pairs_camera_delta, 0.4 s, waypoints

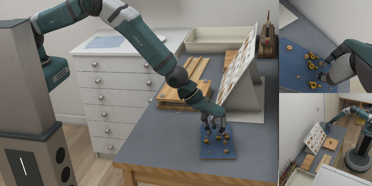R 256 132 1164, 13 89 45, 91 8 -41, 6, tips 15 32 124, 15 62 125, 6 44 74. Base. Camera 711, -12 -89 -44

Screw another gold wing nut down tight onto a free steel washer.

position x=+13 y=+18 z=+12 rotation rx=-0.1 ry=-0.7 rz=-0.3 grip=+1 thumb thumb_x=-1 thumb_y=+0 thumb_z=+0 index index_x=+0 index_y=+1 index_z=+0 middle middle_x=+0 middle_y=+0 middle_z=+1 | base forward=+0 left=+0 turn_left=+0.0
